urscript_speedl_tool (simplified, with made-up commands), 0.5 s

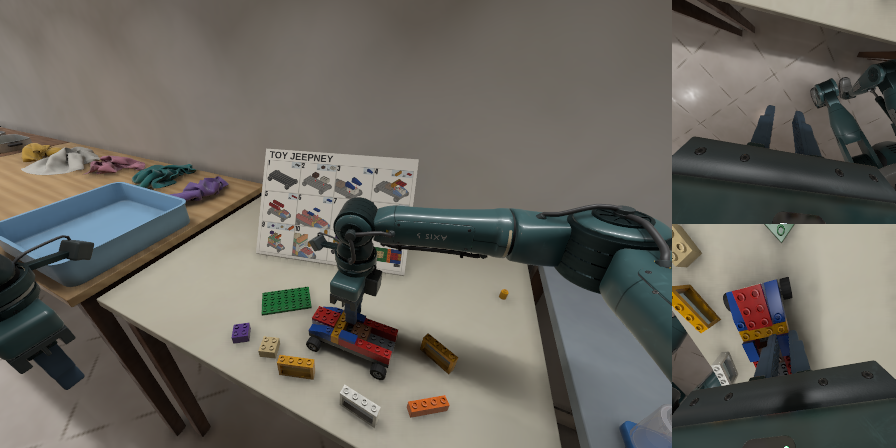R 34 427 355, 1 100 0, 42 0 91, 15. L -350 343 194, 0 100 0, 89 0 -46, 26. Base. Camera 492, 0 53 85, 100 0 0

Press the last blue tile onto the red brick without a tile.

right: speedl(in_tool([0.000, 0.000, 0.000, 0.00, 0.00, 0.00]), a=5)
right: rq_move(186)
left: speedl(in_tool([0.000, 0.000, 0.000, 0.00, 0.00, 0.00]), a=5)
left: rq_move(195)
set_base([0.000, 0.000, 0.000])
